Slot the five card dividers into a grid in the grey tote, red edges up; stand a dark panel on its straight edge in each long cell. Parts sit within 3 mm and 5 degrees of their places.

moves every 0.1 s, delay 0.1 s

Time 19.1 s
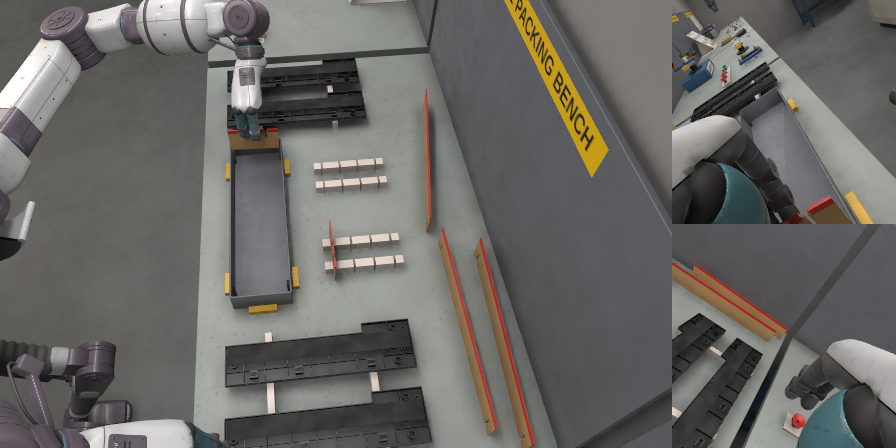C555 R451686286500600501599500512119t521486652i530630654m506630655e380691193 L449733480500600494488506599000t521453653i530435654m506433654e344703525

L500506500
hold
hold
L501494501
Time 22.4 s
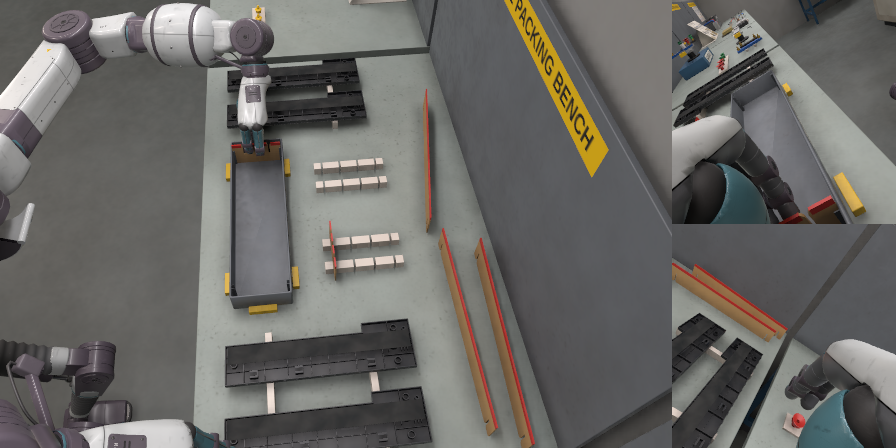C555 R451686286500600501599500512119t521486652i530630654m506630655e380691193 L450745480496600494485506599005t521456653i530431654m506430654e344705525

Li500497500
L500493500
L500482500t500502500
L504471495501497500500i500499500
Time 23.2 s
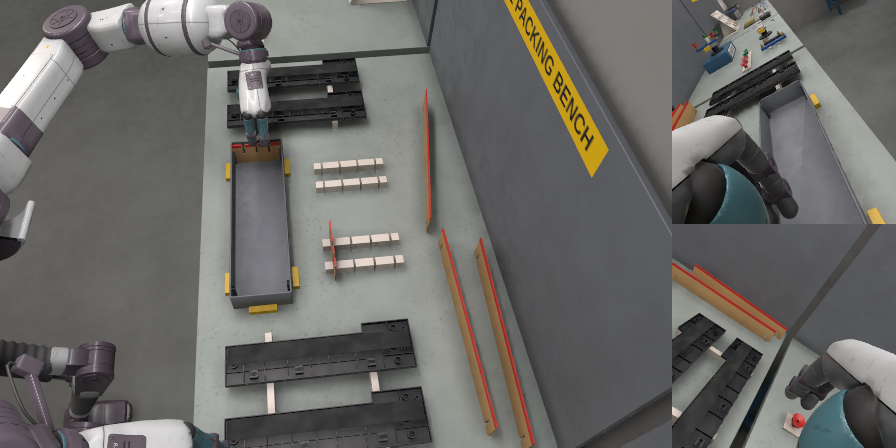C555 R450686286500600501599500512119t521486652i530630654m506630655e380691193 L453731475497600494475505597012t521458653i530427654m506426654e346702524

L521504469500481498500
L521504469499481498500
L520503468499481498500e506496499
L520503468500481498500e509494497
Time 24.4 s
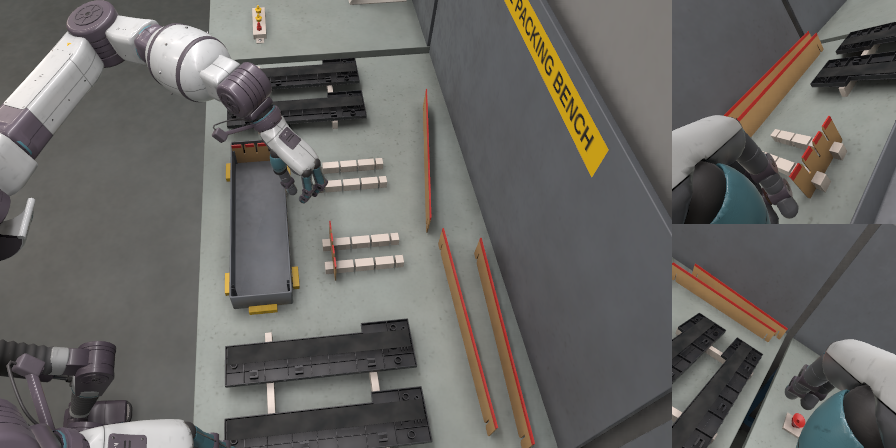C555 R451686286500600501599500512119t521486652i530630654m506630655e380691193 L481734436503600495412505547012t521458654i530426655m506426654e365694518

L521503468501481499500
L521503468501481498500e535486479
L521503468501482498500
L521503468501482499500
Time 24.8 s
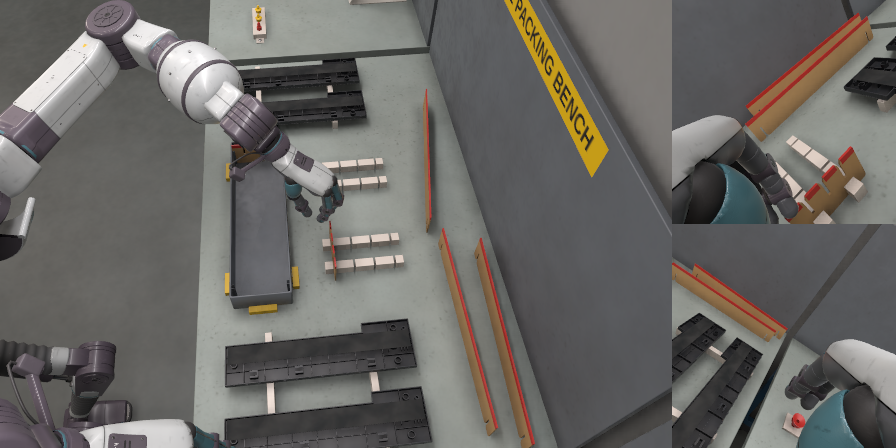C555 R451686286500600501599500512119t521486652i530630654m506630655e381691193 L491735421505600497402506517012t521458654i530426655m506426654e379689511

L521504469501481499500
L518504473501484499500
L513503480501488499500e526490476
L507502488501493500500e515494486
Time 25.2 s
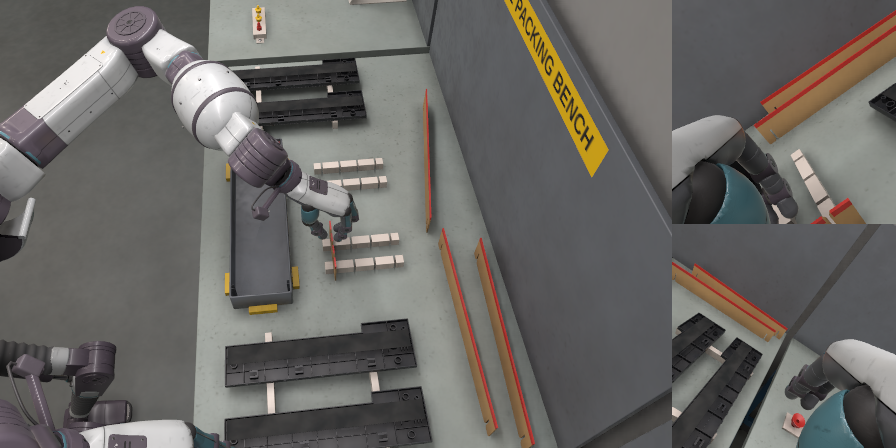C555 R451686286500600501599500512119t521486652i530630654m506630655e381691193 L499737409506600499400506492012t521458654i530426655m506426654e395686499

Le507497493
hold
hold
hold
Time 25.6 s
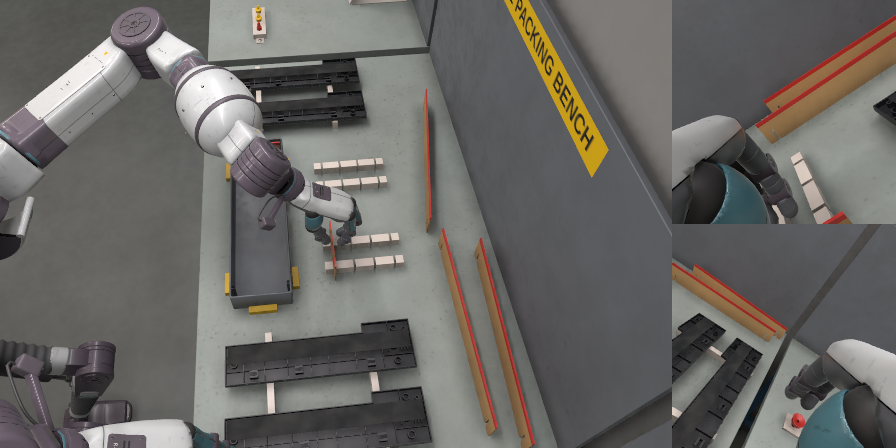C555 R450686286500600501599500512119t521486652i530630654m506630655e380690193 L500737407506600500401506488012t521458654i530426655m506426654e399684496

L501500500
L500502500
L499510500
L499518500t500497500i500503500m500501501
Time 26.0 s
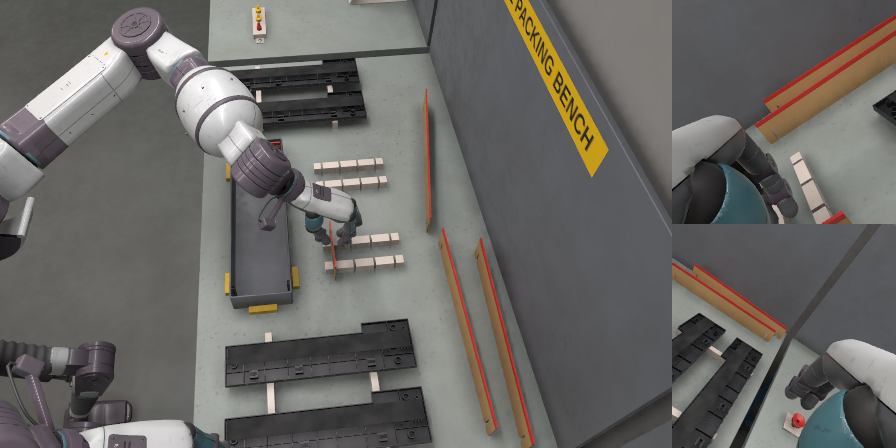C555 R451686286500600501599500512119t521486652i530630654m506630655e380690193 L500738407506600500401506488012t521458654i530426655m506426654e399684496

L500520501t500494500i500506500m500504501
L500518500t500494500i500506500m500505500
L499511500t500494500i500507500m500506500
Lt500495500m500506500
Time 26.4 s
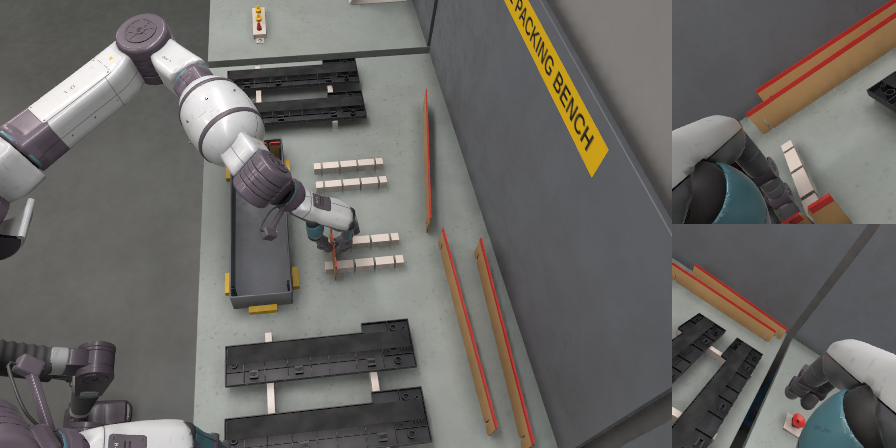C555 R451686286500600501599500512119t521486652i530630654m506630655e380690193 L500746407506600500401506488002t521453654i530431655m506430655e399688496

Lt500498499i500503499m500502500
Lt501493497i499505497m500501498
Lt502487495i499508496m500502497
Lt502484494i499510496m500503497
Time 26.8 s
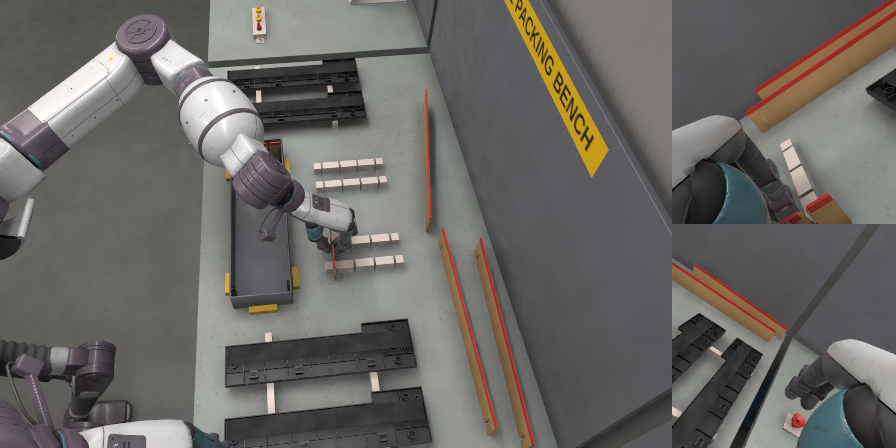C555 R450686286500600501599500512119t521486652i530630654m506630655e380690193 L500746407506600500401506488000t521453654i530433655m506432655e399688496

Lt502485495m500504498
hold
L500497500i500511496
L501489500e499493499
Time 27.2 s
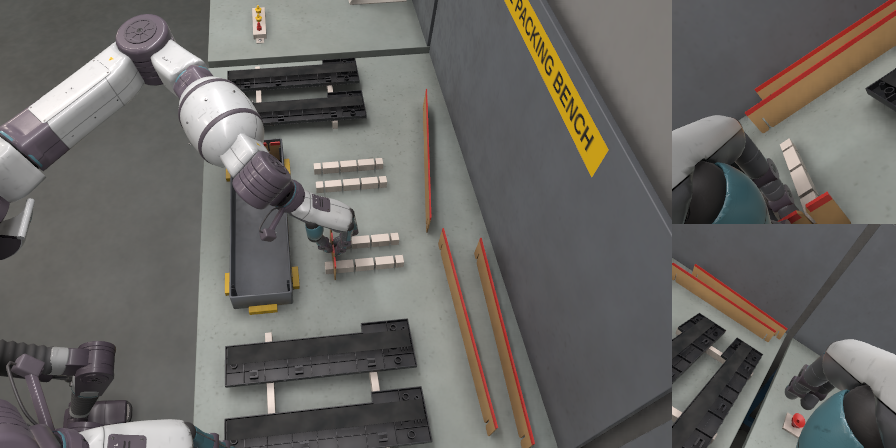C555 R451686286500600501599500512119t521486652i530630654m506630655e380690193 L500746407506600500401506488000t521451653i530433655m506432654e399688496

L501480500e499489498
L500469500e498486498
L499462499500501500500e496483499
L495459497500506500500e493483501
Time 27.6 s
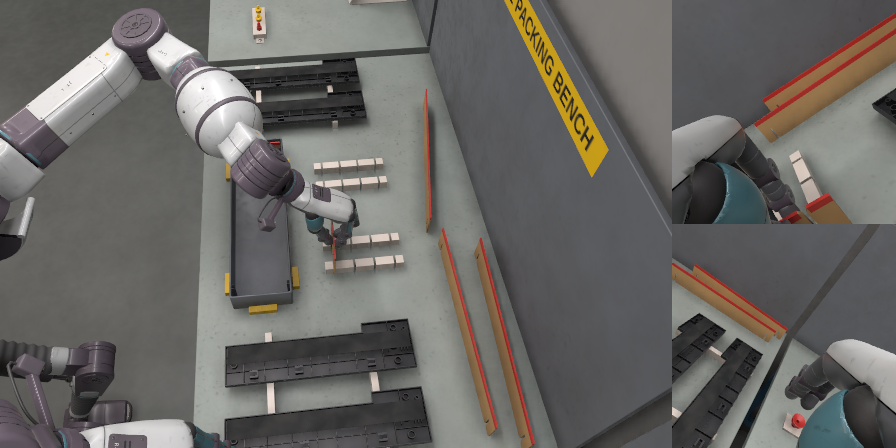C555 R451686286500600501599500512119t521486652i530630654m506630655e380690193 L500738407506600500401506488000t521451653i531433655m506432654e399685496

L490463495500511500500
L487477493500515500500
L485494492500518500500
L484502492500519500500
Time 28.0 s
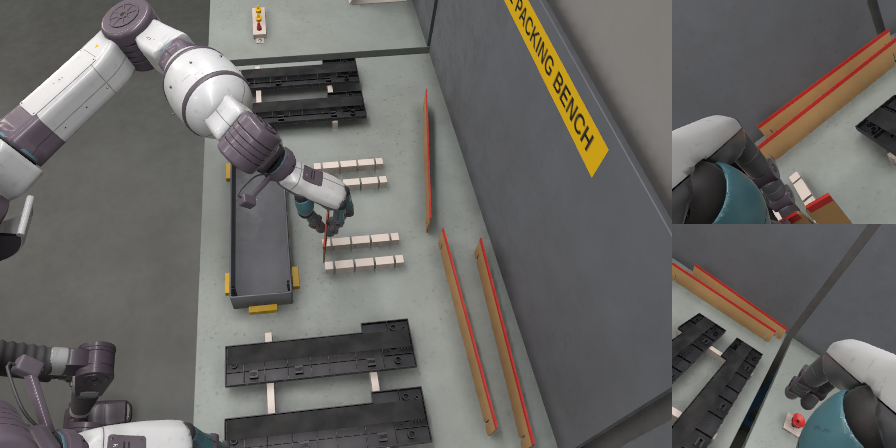C555 R450686286500600501599500512119t521486652i530630654m506630655e380691193 L496723404506600500400506506000t521451653i531433655m506432654e395680498

L483503492500519501500
L483503491499519501500e490505509
L484503491499519500500
L483502491499519500500
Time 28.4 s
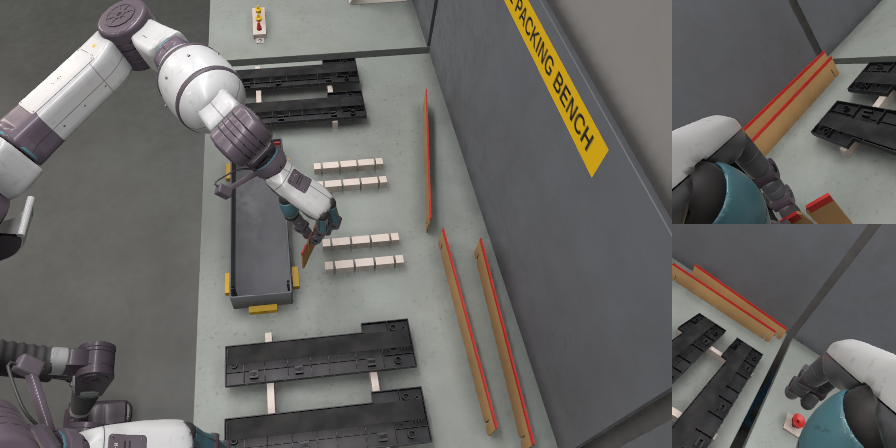C555 R451686286500600501599500512119t521486652i530630654m506630655e380691193 L489724401506600498406506534000t521451653i531433655m506432654e391683502

L483503491499519501500
L484503492500519501500
L484504491500519501500
L484504491499519501500
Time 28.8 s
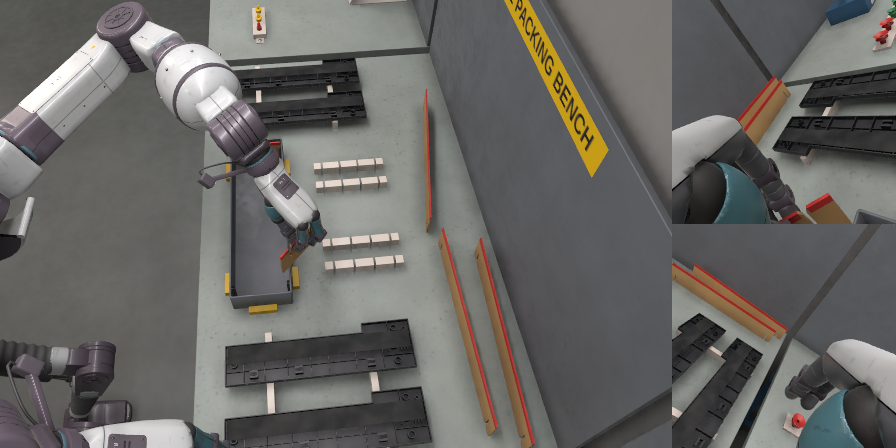C555 R451686286500600501599500512119t521486652i530630654m506630655e380690193 L481725397506600497419506559000t521451653i531433655m506432654e388686504

L484503491499519501500e499507502
L484503491499519501500e500505501
L484502491500519501500
L483503491500519501500
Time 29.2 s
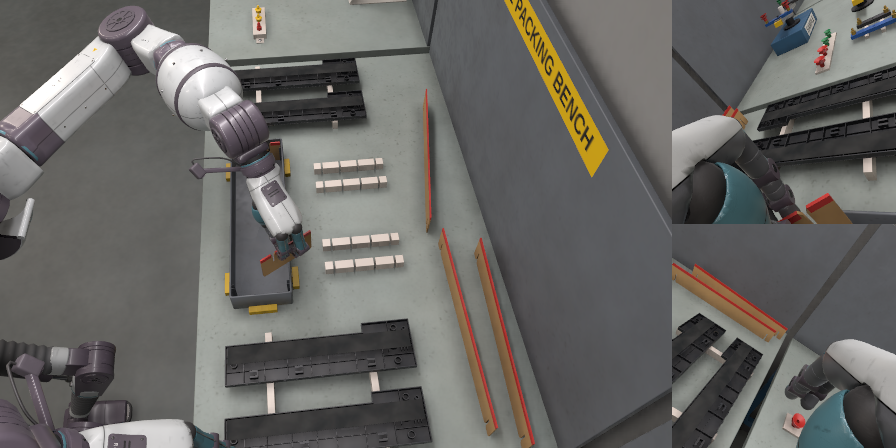C555 R451686286500600501599500512119t521486652i530630654m506630655e380690193 L474726393504600495439507579000t521451653i531433655m506432654e388689505

L483504491499519501500
L484504491499519501500
L484504491500519501500
L484503490500519501500
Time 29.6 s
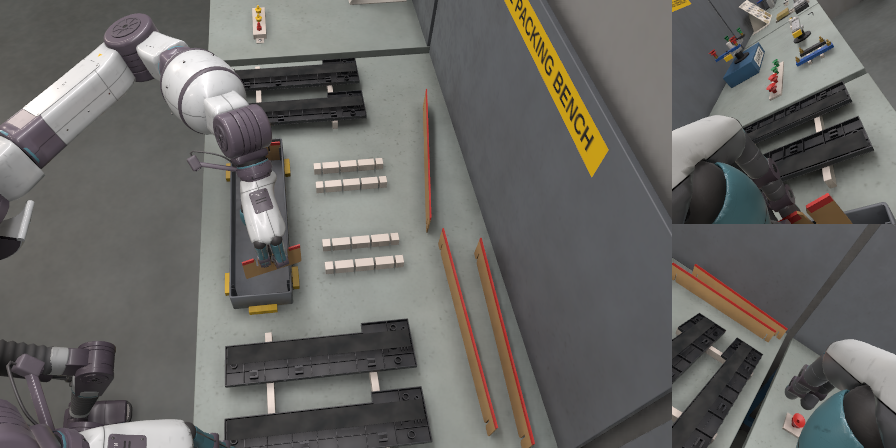C555 R451686286500600501599500512119t521486652i530630654m506630655e380690193 L467727389503600494463507593000t521451653i531433655m506432654e390694505

L485503491500518501500e509504494
L488502493500514501500
L492502495500510501500
hold
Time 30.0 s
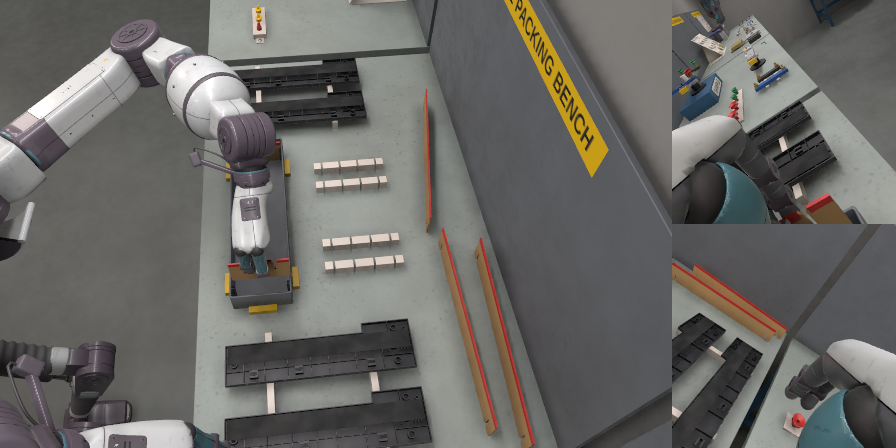C555 R451686286500600501599500512119t521486652i530630654m506630655e380691193 L461727385501600493486507599000t521451653i531433655m506432654e393696503

L499501500
hold
hold
L499506500499498500500
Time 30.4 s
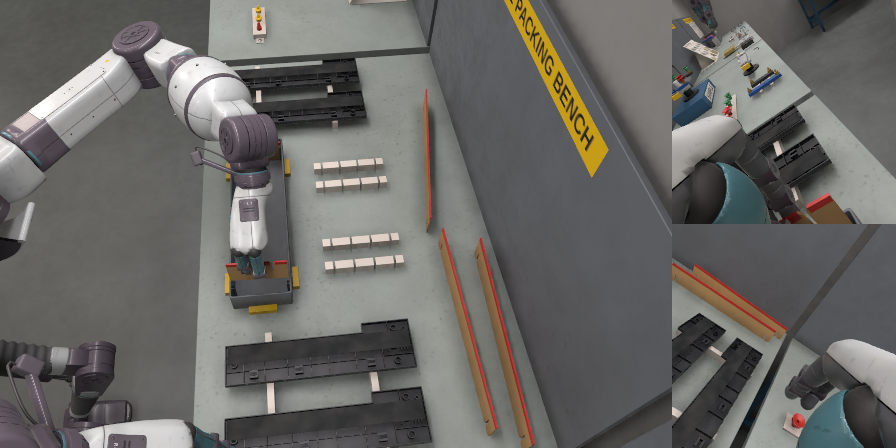C555 R451686286500600501599500512119t521486652i530630654m506630655e380691193 L461727385501600493488507599000t521451653i531433655m506432654e394697502

L498511500499497500500
L498513500499498500500
L499512500
L500512500500499499500
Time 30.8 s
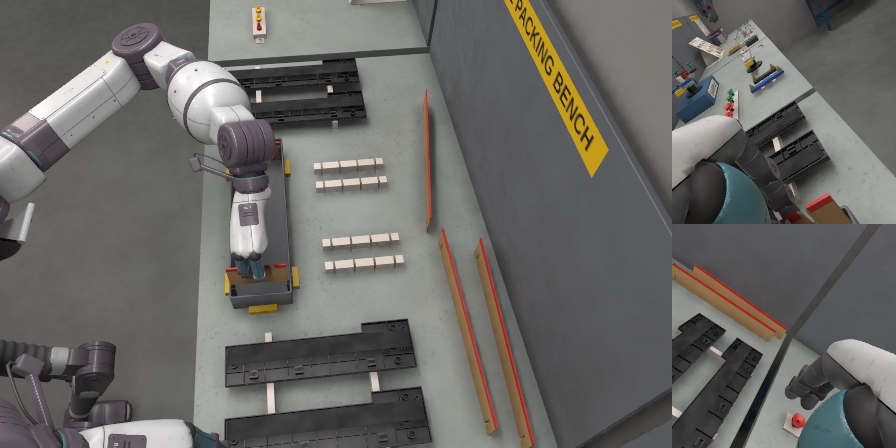C555 R451686286500600501599500512119t521486652i530630654m506630655e380691193 L460732385501600492485508599000t521451653i531433655m506432654e392698504

L500511500
L500507500
hold
hold
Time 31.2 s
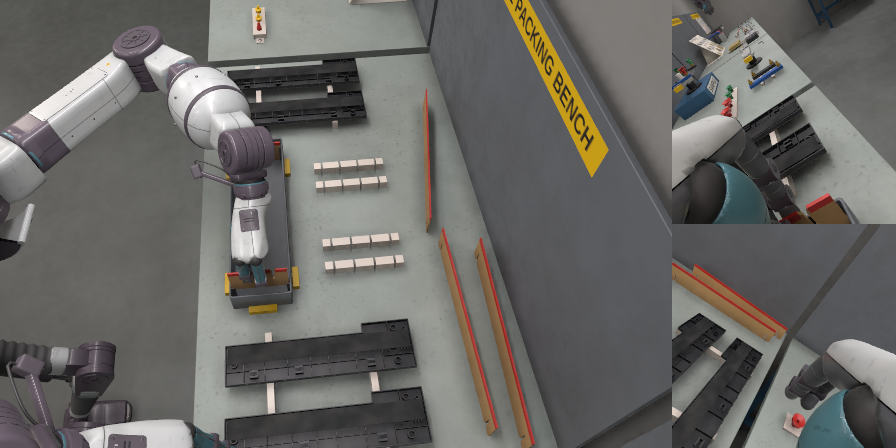C555 R451686286500600501599500512119t521486652i530630654m506630655e380691193 L460736385502600492485508598000t521451653i531433655m506432654e392701504

hold
L500509500e499502501
L500519500e499505501
L500523500e499507501
L500521500t501489497i499508497m500503499
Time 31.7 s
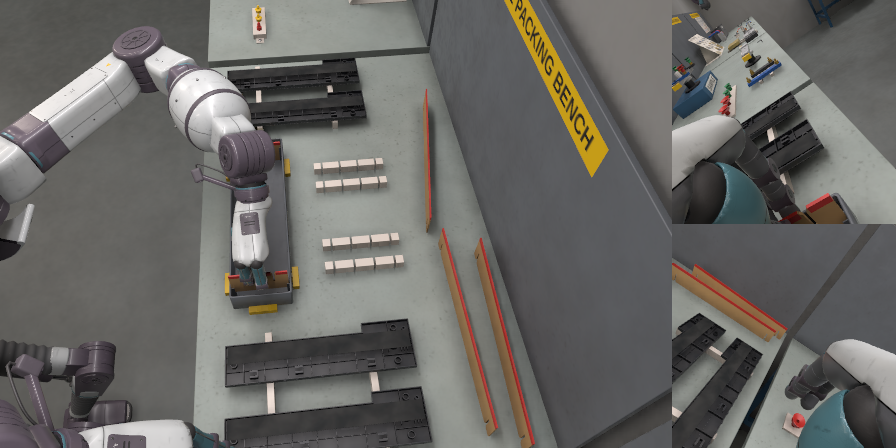C555 R450686286500600501599500512119t521486652i530630654m506630655e380691193 L460739385502600492485508598000t521451653i531433655m506432654e392702505

L500513501t500496499i500503499m500501500
Lt500501500i500499500m500499500
hold
Lt500501500i500499500
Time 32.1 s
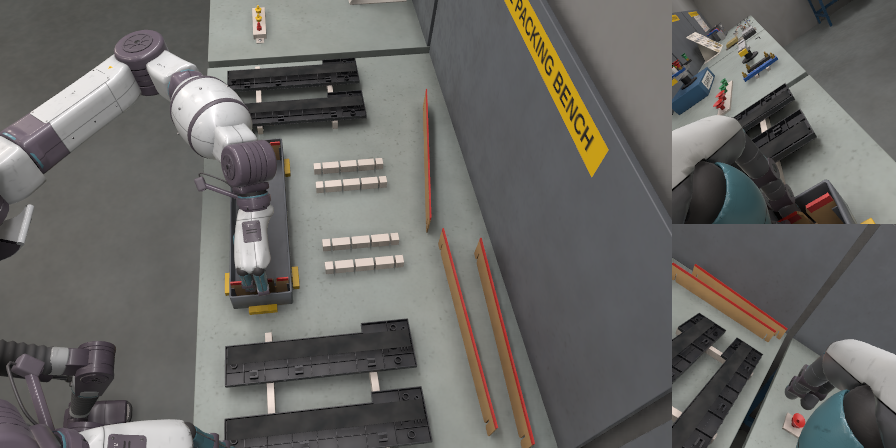C555 R450686286500600501599500512119t521486652i530630654m506630655e380690193 L460745385502600492485508598001t521452653i531432655m506430654e391704505

Lt500501500m500499500
Lt500503500i500497500m500497500
Lt500505500i500493500m500494500
Li499494499
Li499497500
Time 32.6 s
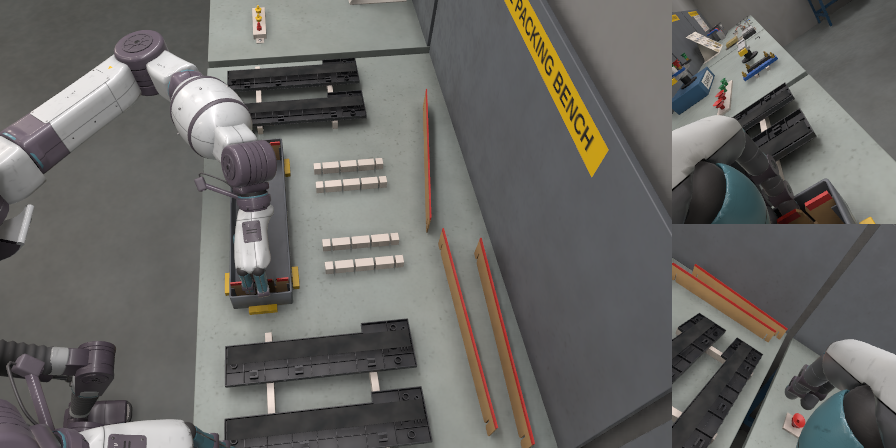C555 R451686286500600501599500512119t521486652i530630654m506630655e380690193 L460745385502600492485508598009t521456653i531427655m506427654e391704505

hold
L500492499t501501500m500497501
L500481499
L508470498500498500500m500500501
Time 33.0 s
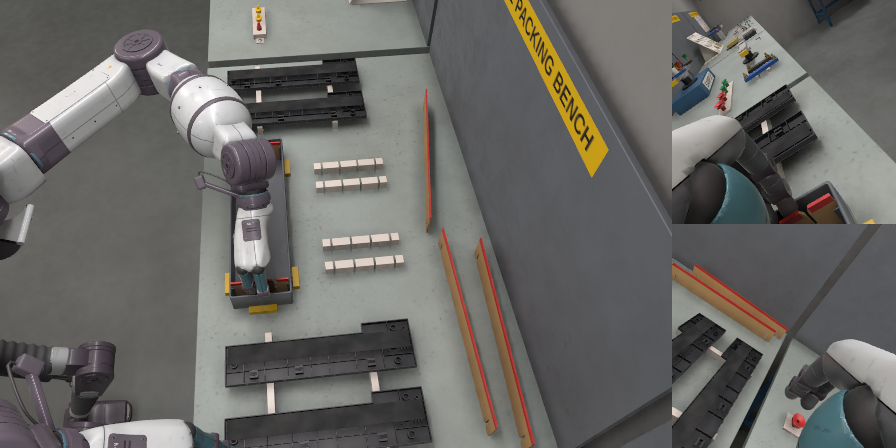C555 R451686286500600501599500512119t521486652i530630654m506630655e380690193 L460743385502600492485508598013t521458653i530426655m506424654e391704505

L519465496499494500500m500502500e509483492
L533474493498489500500e512482489
L544489491498484500500
L550501489498482499500
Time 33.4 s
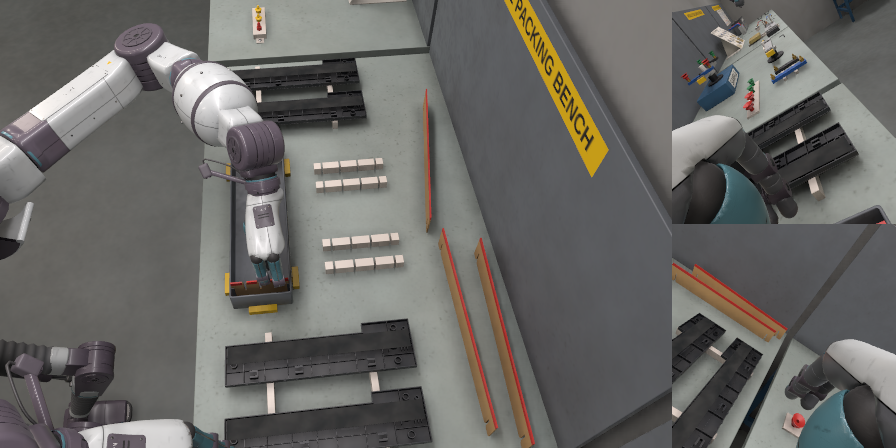C555 R450686286500600501599500512119t521486652i530630654m506630655e380690193 L468731384502600490476510597013t522458653i530426655m506425655e395697502

L552504489497482498500e518495484
L552503489497481497500e518493483
L552502489498481497500e519493481
L551502488498482497500e520491478
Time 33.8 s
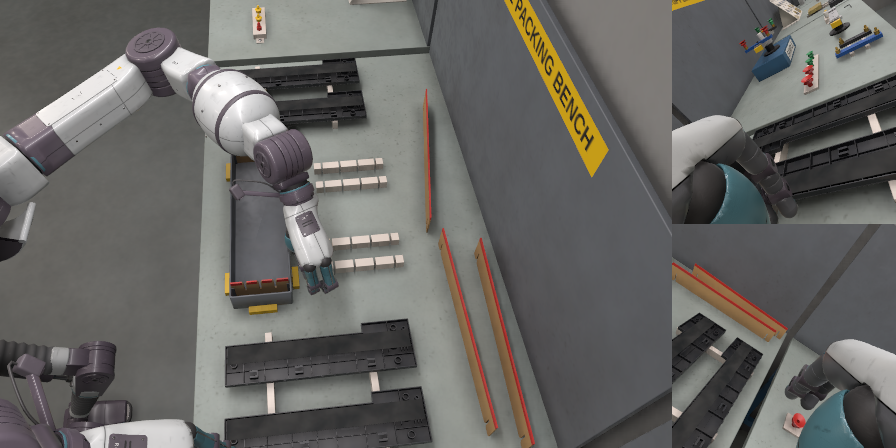C555 R451686286500600501599500512119t521486652i530630654m506630655e381691193 L493732378506599488449514585013t522458653i530426655m506425655e403695494

L551503488498482497500e520489476
L551504488498481496500
L552504488498481496500
L552504488498481496500e521493471
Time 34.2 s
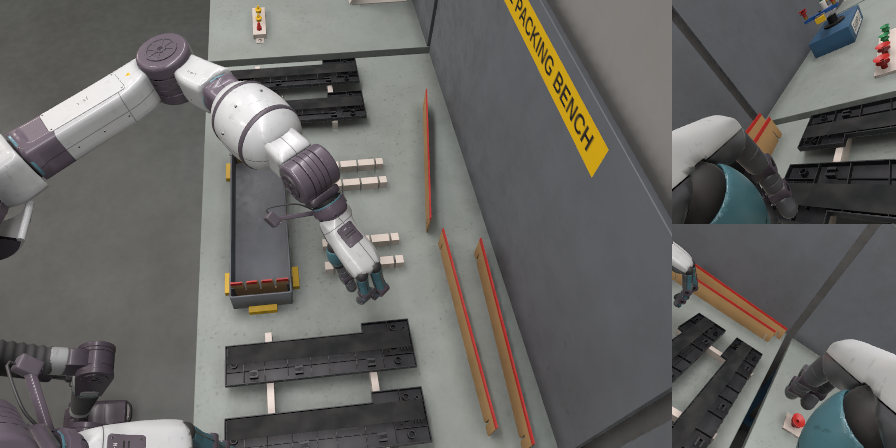C555 R450686286500600501599500512119t521486652i530630654m506630655e380690193 L515733373512598487428517568013t522458653i530426655m506425655e412691484

L552504488499481496500e522492467
L552503488499481496500e522492464
L552502488499481496500e522494461
L551503488500481496500e522498458
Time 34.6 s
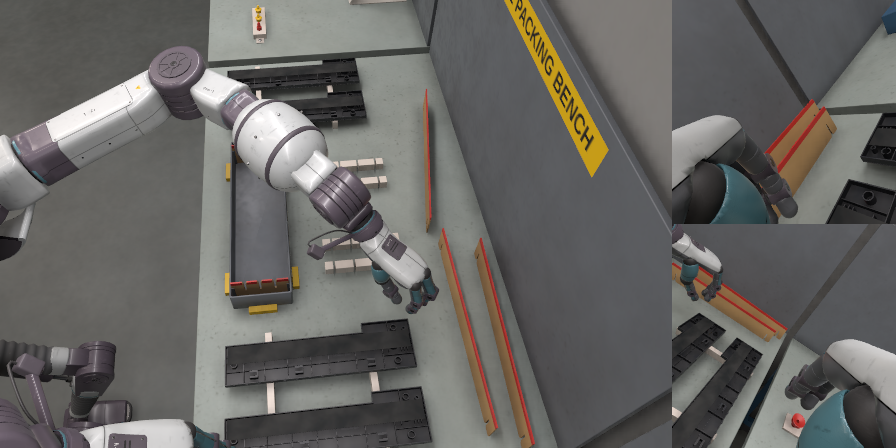C555 R451686286500600501599500512119t521486652i530630654m506630655e380691193 L538734369518598489413521545013t522458653i530426655m506425655e422688470

L551504487500482495500e523501454
L552504487500482495500e521500450
L552504488500481495500
L552503487501481495500
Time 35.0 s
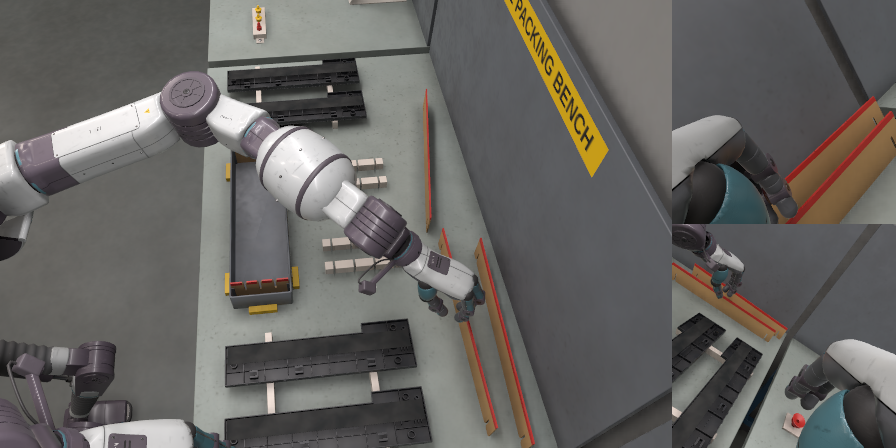C555 R451686286500600501599500512119t521486652i530630654m506630655e381691193 L560735364524597494405525521013t522458653i530426655m506425655e432688450

L551504487501481496500
L543503489501484496500e512509435
L531503492501489496500e508507448
L518500496501493497500
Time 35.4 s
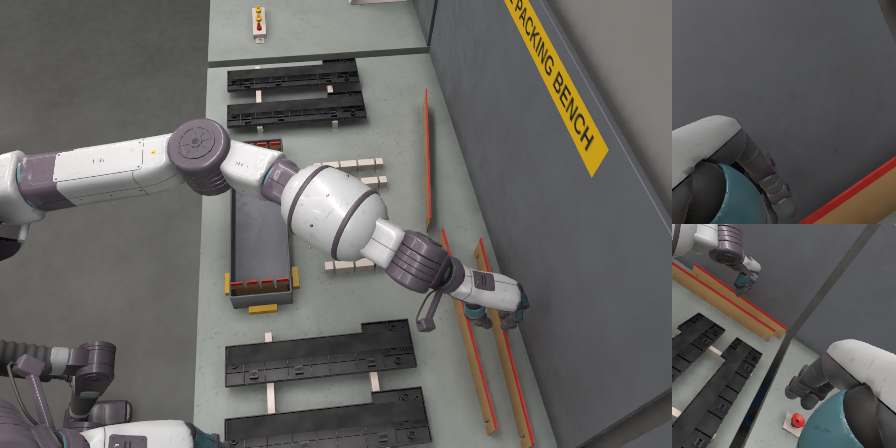C555 R451686286500600501599500512119t521486652i530630654m506630655e380690193 L580736359528596500404528497013t522458653i530426655m506425655e440692422

hold
L501500501501499498500
hold
hold
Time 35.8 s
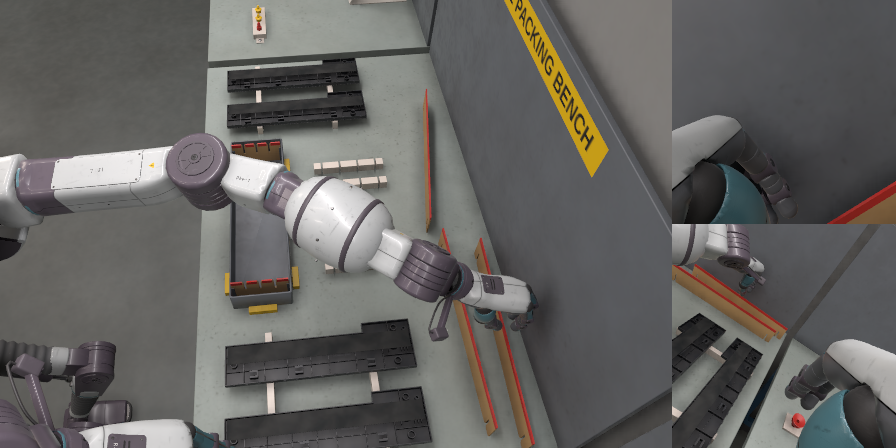C555 R450686286500600501599500512119t521486652i530630654m506630655e380691193 L582736359530595502405530493013t522458653i530426655m506425655e441693414

hold
hold
L502507500
L504513501
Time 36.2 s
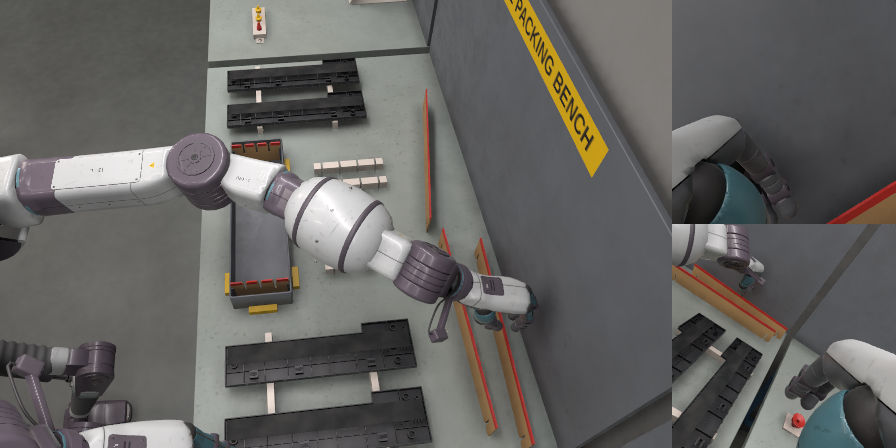C555 R451686286500600501599500512119t521486652i530630654m506630655e380691193 L583736359530595502405530494013t522458653i530426655m506425655e441693414

L504518500
L502518500499499500500t500498500i500503500m500502500
L500516500t500495500i500506500m500505500
L500513500500500500500i500506500m500505500
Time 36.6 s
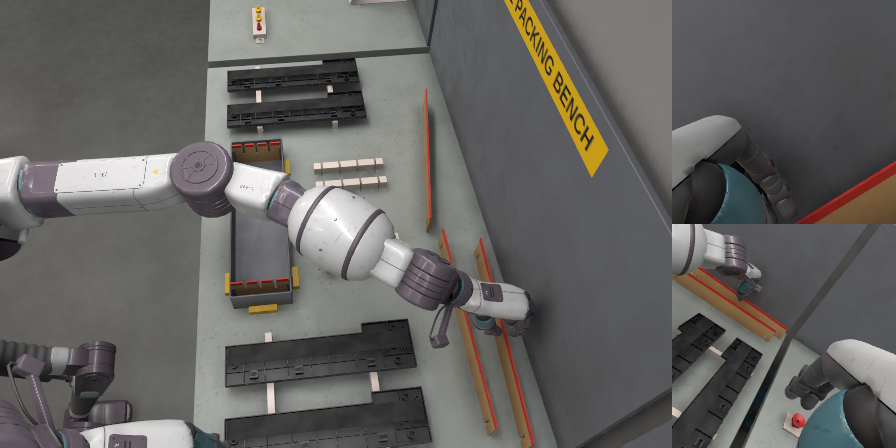C555 R451686286500600501599500512119t521486652i530630654m506630655e380691193 L584743359530595501405530492011t522458653i530427655m506426655e441697412

L500508500t500495500i500507500m500505500
Lt500495500i500505500m500505500
L500499500t499500500i500503499m500502500
Lt500495498i500505498m500501499
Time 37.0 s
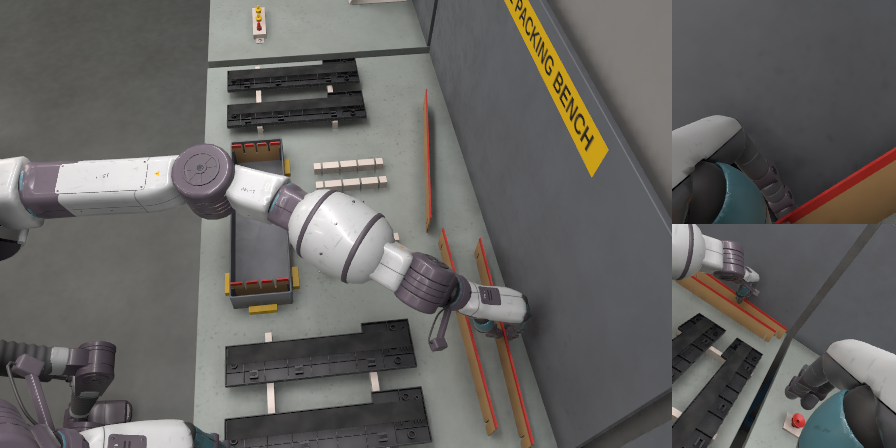C555 R451686286500600501599500512119t521486652i530630654m506630655e380691193 L584746359530595501405530493001t522453654i530433656m506432655e441699413

Lt501489496i500508497m500502498
Lt502485495i500509497m500503498
Li499508496
Lt501486495i499509496m501505498
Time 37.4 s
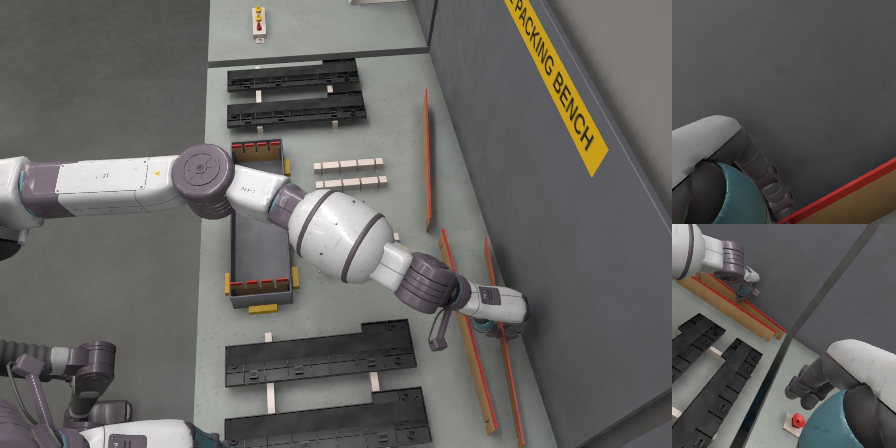C555 R451686286500600501599500512119t521486652i530630654m506630655e380691193 L584746359530595501405530493000t522453653i530434655m506432654e441699413

L500498500
L500488500
L500475500e498485498
L500460500e498477494
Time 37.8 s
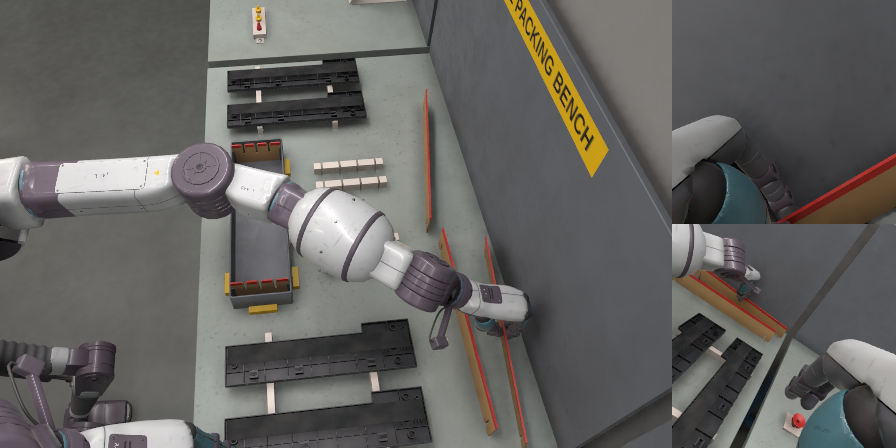C555 R451686286500600501599500512119t521486652i530630654m506630655e380691193 L584743359530595501405530493000t521452653i530434654m506432654e441699413

L497451501
L487452507
L476461514500500501500
L465478522500499502500
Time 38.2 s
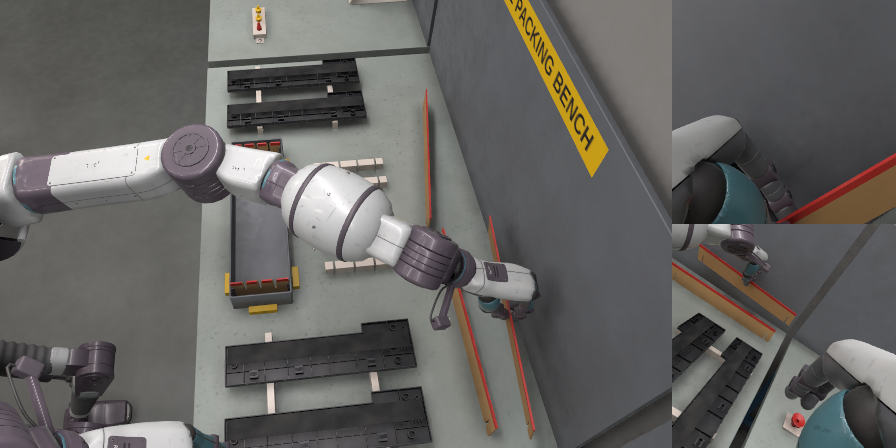C555 R451686286500600501599500512119t521486652i530630654m506630655e380691193 L580724360530595502405530493000t521452653i530434654m506432654e440688414

L456493526499499503500e486479561
L452501527499500504500e482482562
L452501527499500504500
L452501527500500504500
